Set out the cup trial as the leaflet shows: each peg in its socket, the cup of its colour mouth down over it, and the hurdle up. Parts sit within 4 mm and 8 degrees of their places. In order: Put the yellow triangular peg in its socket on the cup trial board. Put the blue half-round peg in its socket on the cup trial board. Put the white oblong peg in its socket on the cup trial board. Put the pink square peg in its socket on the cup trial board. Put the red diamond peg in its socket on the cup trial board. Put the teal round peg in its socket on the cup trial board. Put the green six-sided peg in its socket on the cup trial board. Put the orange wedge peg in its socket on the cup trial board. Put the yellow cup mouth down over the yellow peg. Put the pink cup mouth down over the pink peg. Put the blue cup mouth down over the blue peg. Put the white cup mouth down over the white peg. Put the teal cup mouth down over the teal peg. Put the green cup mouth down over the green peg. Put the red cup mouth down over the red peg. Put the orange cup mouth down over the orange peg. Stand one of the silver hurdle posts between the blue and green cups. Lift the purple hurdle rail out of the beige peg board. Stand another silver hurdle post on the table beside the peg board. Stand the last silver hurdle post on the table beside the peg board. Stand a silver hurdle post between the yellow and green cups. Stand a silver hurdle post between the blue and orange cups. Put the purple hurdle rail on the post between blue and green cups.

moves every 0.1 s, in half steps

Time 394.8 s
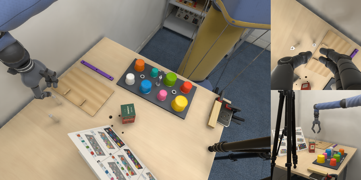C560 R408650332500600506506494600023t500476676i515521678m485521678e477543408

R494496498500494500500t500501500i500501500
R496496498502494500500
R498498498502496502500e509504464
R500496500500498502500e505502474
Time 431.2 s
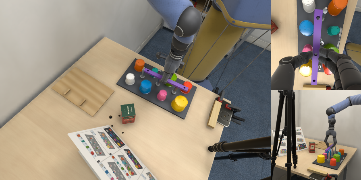C560 R551656360502600501547498588017t500480676i515519678m485519678e475534425

R492496522502500500500
R489496532
R485496534502500500500
R487498530504502500500
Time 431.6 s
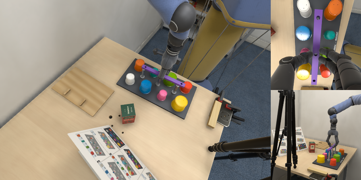C560 R547656366502600503548496588017t500480676i515519678m485519678e474533432

R492498520
R496496510
hold
hold
hold
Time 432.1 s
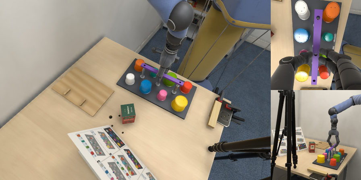C560 R546656368502600504548496588017t500480676i515519678m485519678e474532435

R502500502
R502504502
R504508502
R504508502
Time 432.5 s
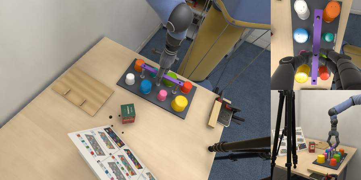C560 R547658368502600504548495588017t500480676i515519678m485519678e474533434

R502508502
R502508502
R502508502
R502508502
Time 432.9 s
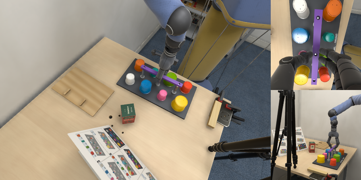C560 R547661368502600504548495588017t500480676i515519678m485519678e474533433

R502508502
R502506500
R502506500
R502508502
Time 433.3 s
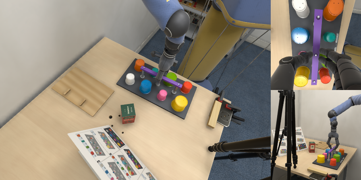C560 R547663368502600504548495588017t500480676i515519678m485519678e474534432

R502496502
hold
hold
hold
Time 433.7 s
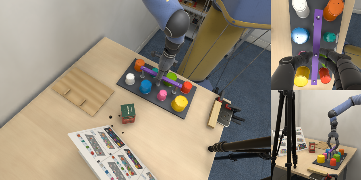C560 R546662368502600504548495588017t500480676i515519678m485519678e474534432

hold
Rt500510497i500490497m500491497
Rt500509497i500491497
Rt500504499i500496499m500496499
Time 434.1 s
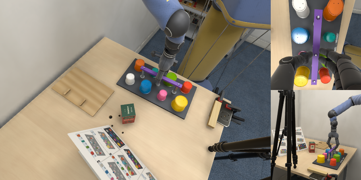C560 R547662368502600504548496588017t500479676i515519678m485519678e474534432

R502496502t500501500i500501500m500501500
Rt500499500i500502500m500502500
R502496502t500498499i500503500m500503500
Rt500496500i500504500m500503500
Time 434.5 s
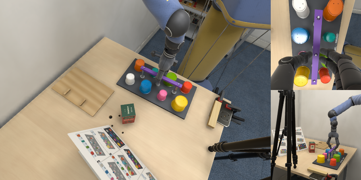C560 R547662368502600504548496588022t500478676i515522678m485522678e474534433

Rt500496500i500504500m500504500
hold
Rt500498500i500502500
Rt500498500
Rm500501500
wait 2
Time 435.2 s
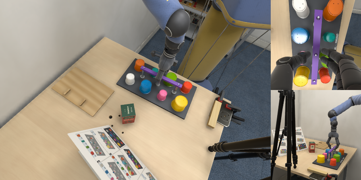C560 R547662368502600504548495588030t500473677i515526678m485526678e474534433

R502484502
R502468502t500496500i500504500m500504500
R502440502t500487500i500513500m500513500
R502416502t500486500i500514500m500514500
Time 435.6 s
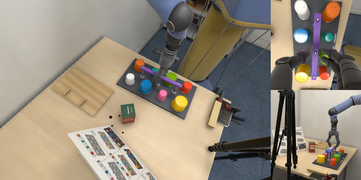C560 R546655368502600504548496588039t500468677i515530678m485530678e474532436

R504412502498500500500
R504420502496500502500
R502444502496500502500
R502466500496500502500
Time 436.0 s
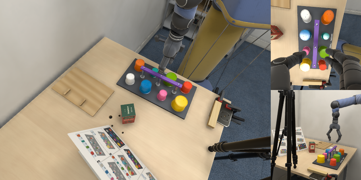C560 R546639369501600501548499588060t500458677i515540678m485540678e474529443

R502484500
hold
hold
R504498502
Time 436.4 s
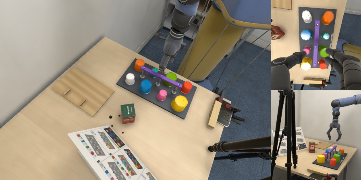C560 R546637368501600500548500588060t500458677i515540678m485540678e474529443

hold
hold
R492494496
R476492486
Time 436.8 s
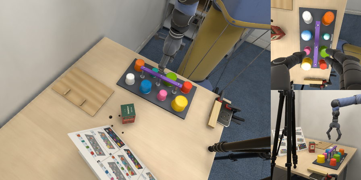C560 R545637367501600500548500588060t500458677i515540678m485540678e474529444

R449488473
R425482459
R411480452e500502524
R407480450
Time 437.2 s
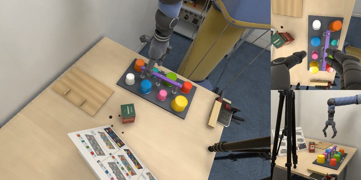C560 R527634358501600500548499588060t500458677i515540678m485540678e475529448

R413480454
R425482459
R449486473
R470490485
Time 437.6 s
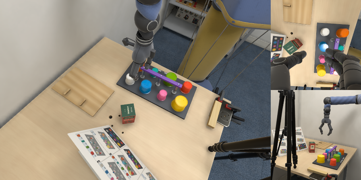C560 R512631350502600500548499588060t500458677i515540678m485540678e475528448

R488494494
hold
hold
hold
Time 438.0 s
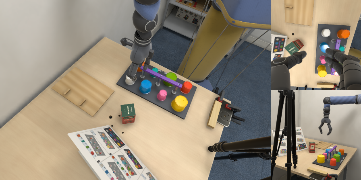C560 R511630349501600500548500588060t500458677i515540678m485540678e475528448

hold
hold
hold
hold
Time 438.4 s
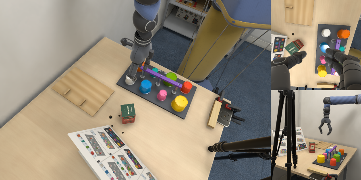C560 R511630349501600500548500588060t500458677i515540678m485540678e475528448

hold
hold
hold
hold
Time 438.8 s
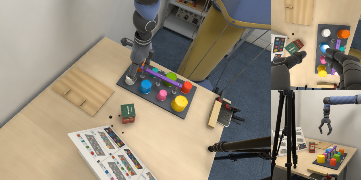C560 R511630349501600500548500588060t500458677i515540678m485540678e475528448

done
